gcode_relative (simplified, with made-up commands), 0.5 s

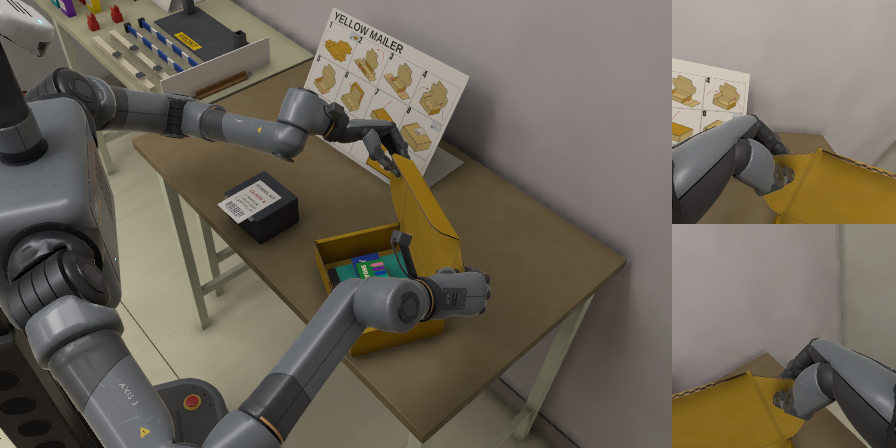R 667 -231 1021, 36 69 -63, 89 -45 2, 0, tips 17 36 123, 24 50 125, 6 53 124, -13 56 121. L 665 51 1023, 38 -68 -62, -88 -48 -1, 0, tips 16 -37 123, 24 -52 123, 6 -54 125, -14 -58 121. Base. Camera 278 -810 1833, 20 67 -72, 96 -29 0

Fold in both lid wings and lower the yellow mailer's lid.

T1 G91 G1 X-31.7 Y11.2 Z-4.2 A5.0 B-0.2 C-19.2 S0.0
T2 G91 G1 X-32.3 Y-11.2 Z-3.7 A-5.2 B-0.2 C19.1 S0.0
T2 M100 (thumb) 0.1 1.0 0.1
